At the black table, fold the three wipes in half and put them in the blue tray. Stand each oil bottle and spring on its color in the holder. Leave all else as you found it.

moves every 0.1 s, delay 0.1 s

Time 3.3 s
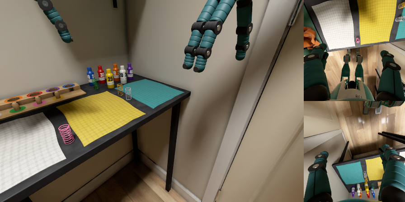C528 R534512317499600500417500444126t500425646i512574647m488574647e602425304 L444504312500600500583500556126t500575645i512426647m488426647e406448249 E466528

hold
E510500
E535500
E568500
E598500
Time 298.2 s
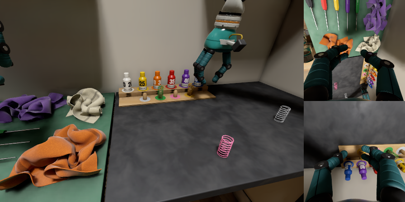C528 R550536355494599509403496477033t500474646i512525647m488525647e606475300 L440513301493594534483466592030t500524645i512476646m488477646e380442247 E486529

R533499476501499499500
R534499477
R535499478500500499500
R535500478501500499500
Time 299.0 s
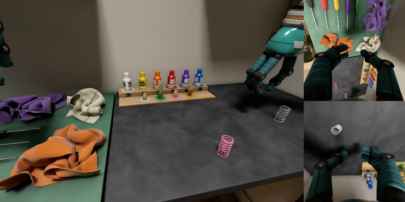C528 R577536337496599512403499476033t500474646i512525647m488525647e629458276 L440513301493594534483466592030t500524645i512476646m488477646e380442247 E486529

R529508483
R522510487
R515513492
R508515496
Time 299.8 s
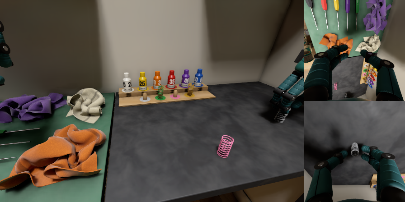C528 R593545328497599512403500476033t500474646i512525647m488525647e633451267 L440513301493594534483466592030t500524645i512476646m488477646e380442247 E486529

R500506500
hold
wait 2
R500500501t500506500i500491500m500491500
R499500502i500489500m500489500
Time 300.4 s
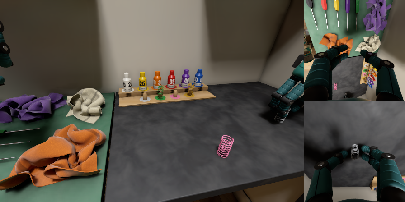C528 R593548328497599512403500476033t500474646i512525647m488525647e633453268 L440513301493594534483466592030t500524645i512476646m488477646e380442247 E486529

Rt500506500i500494500m500495500
Rt500506500i500495500m500495500
Rt500504499i500497499m500497499
Rt500506497i500494498m500494498
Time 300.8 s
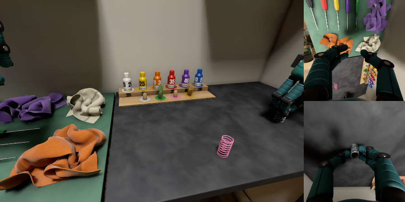C528 R592548328497599512403500476017t500482646i512516647m488516647e632454268 L440513301493594534483466592030t500524645i512476646m488477646e380442247 E486529

Rt500502499i500498499m500498499
Rt500505499i500497499m500497499
Rt500508498i500495499m500495499
Rt500509497i500494498m500494498
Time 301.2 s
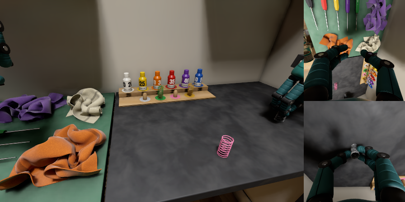C528 R592548328497599512403500476013t500484645i512514646m488514646e632454268 L440513301493594534483466592030t500524645i512476646m488477646e380442247 E486529

hold
Rt500506498
R500499500t500504499i500495499m500495499
R500496500i500496499m500496499
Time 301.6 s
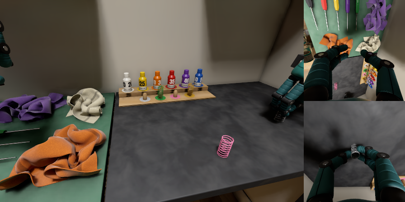C528 R592548328497599512403500476012t500485645i512514646m488514646e632454268 L440513301493594534483466592030t500524645i512476646m488477646e380442247 E486529

R499491500
R498488500t500504499i500497499m500497499
R496488501t500503499i500498499m500498499
R489489502t500502499m500499499
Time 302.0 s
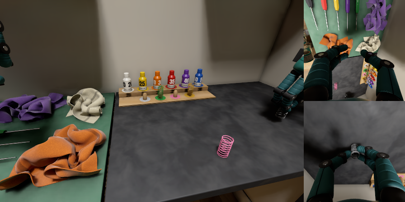C528 R592544329497599512403500476013t500484646i512514647m488514646e632452268 L440513301493594534483466592030t500524645i512476646m488477646e380442247 E486529

R481489504i500499499
R471488506i500499500m500499500
R463489507499500501500t500503499i500498500m500498500
R458492508t500505498i500496499m500496499e488520525
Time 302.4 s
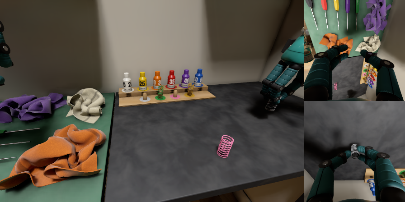C528 R582539330497599512403500476014t500484645i512515647m488515646e631454271 L440513301493594534483466592030t500524645i512476646m488477646e380442247 E486529

R456495508i500495498
R456498508
R457499509t500504499i500497499m500497499
R455500510
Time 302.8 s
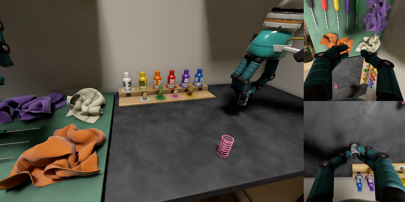C528 R562537334497599511403499476012t500485645i512514646m488514646e625464282 L440513301493594534483466592030t500524645i512476646m488477646e380442247 E486529

R454500509
R454500509499500501500
R453500510t500503499
R453500511i500498499m500498499e462511526
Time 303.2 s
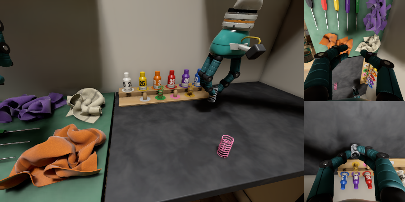C528 R542537338496599510403498476013t500484645i512514647m488514646e612473295 L440513301493594534483466592030t500524645i512476646m488477646e380442247 E486529

R454500512t500502499
R455499512
R457500512
R460500514500500501500t500504499i500497499m500497499
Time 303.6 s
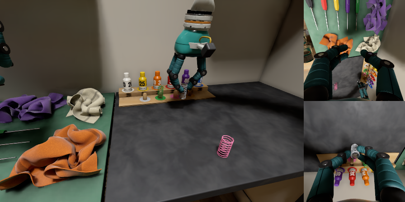C528 R522537343496599509403498476013t500484645i512514646m488514646e595478306 L440513301493594533483466592030t500524645i512476646m488477646e380442247 E486529

R461501514t500506498i500496499m500496499
R463501515
R465501516500500500500
R471502516
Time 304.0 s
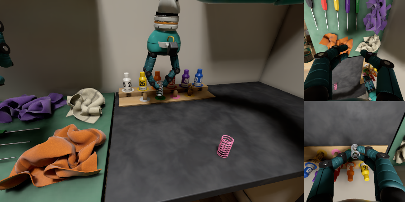C528 R505537349495600509403498476012t500485645i512514646m488514646e578481311 L440513301493594534483466592030t500524645i512476646m488477646e380442247 E486529

R478503515t500504499
R485503514i500497499m500497499
R490503512t500503499
R494502510m500498499
